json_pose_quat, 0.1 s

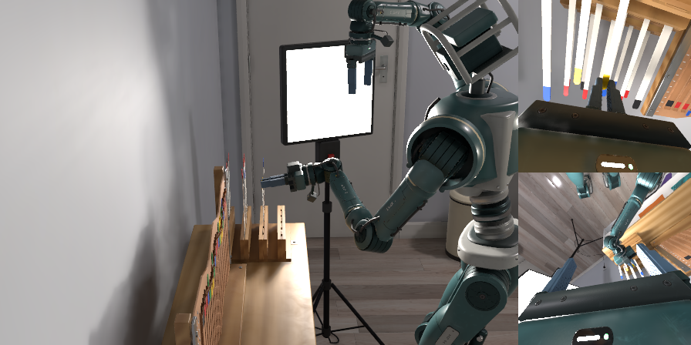R 352 -6 427, 0 0 -100, 0 100 0, 110. L 608 109 126, 86 47 -17, -48 88 0, 10. Base. Camera -302 1728 849, 47 -81 -35, -87 -49 -3
{"right": {"position": [0.352, -0.006, 0.427], "rotation": [0.000, 0.001, 1.000, 0.001], "gripper": 0.110}, "left": {"position": [0.608, 0.109, 0.126], "rotation": [0.624, -0.190, 0.741, 0.159], "gripper": 0.010}, "base": [0.000, 0.000, 0.000]}

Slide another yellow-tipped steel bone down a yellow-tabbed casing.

{"left": {"position": [0.608, 0.109, 0.144], "gripper": 0.000}}
